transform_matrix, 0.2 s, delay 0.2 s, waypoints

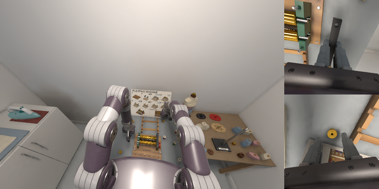R 581 -166 56, 1 0 -100, -50 87 0, 46. L 361 145 114, 1 0 -100, 2 100 0, 15. Base. Camera 26 8 920, 72 7 -69, 10 -100 0
right matrix: -0.868 -0.497 0.008 0.581 -0.497 0.868 0.002 -0.166 -0.008 -0.002 -1.000 0.056; gripper: 0.046
left matrix: -1.000 0.024 0.005 0.361 0.024 1.000 0.002 0.145 -0.005 0.002 -1.000 0.114; gripper: 0.015
base: 0.000 0.000 0.000

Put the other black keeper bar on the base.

right matrix: -0.868 -0.497 0.008 0.581 -0.497 0.868 0.003 -0.165 -0.009 -0.001 -1.000 0.055
left matrix: -1.000 0.007 0.002 0.346 0.007 1.000 0.003 0.075 -0.002 0.003 -1.000 0.132; gripper: 0.007
base: 0.001 0.000 0.000
